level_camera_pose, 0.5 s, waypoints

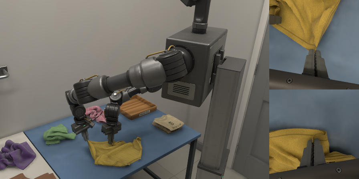R -107 936 1294, -5 100 -4, 76 7 64, 3. L -241 878 1239, 15 98 13, -75 20 -63, 2. Base. Camera 1755, 2 41 91, 100 -4 0
R473734574495600496576507564003 L440719560515598513425520437002 B500500500

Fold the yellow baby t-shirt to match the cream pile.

R474729575494600496577507564001 L440719560515598513425520437001
